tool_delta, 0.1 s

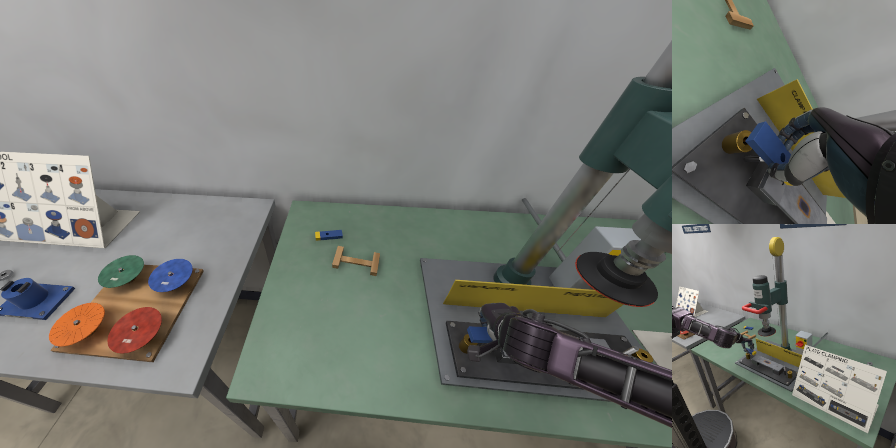R 338 574 258, 30 95 -3, 7 1 100, 25, tips 12 20 104, 21 58 105, 5 58 105, -9 36 47, -19 35 43. Base. Camera 669, 0 69 73, 100 0 0

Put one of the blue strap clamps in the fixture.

R502500505500500500485t500517495i498491498m500491497r500500500l500500500 B500500500
